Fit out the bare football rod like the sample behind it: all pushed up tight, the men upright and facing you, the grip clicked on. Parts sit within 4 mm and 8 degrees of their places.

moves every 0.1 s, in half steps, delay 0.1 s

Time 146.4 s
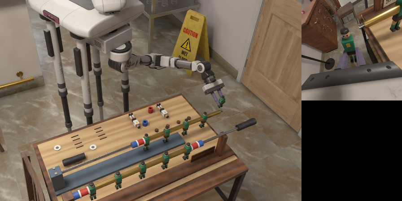C544 R612827579542547423410512459023e520828677

R515518424468492511500
R487512435483496505500
R472508452
R478502476
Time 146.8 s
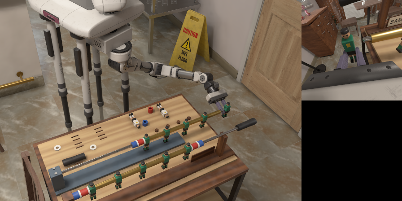C544 R612830566543537418411501454023e520836670

hold
hold
hold
R498500498
R494500497
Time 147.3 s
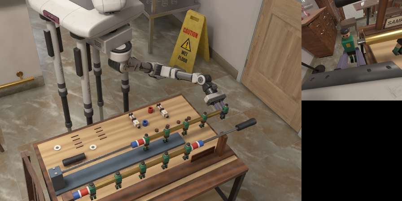C544 R611830565543537418411501454023e520836670

R491500494
R489500494
R489500494
R490500496
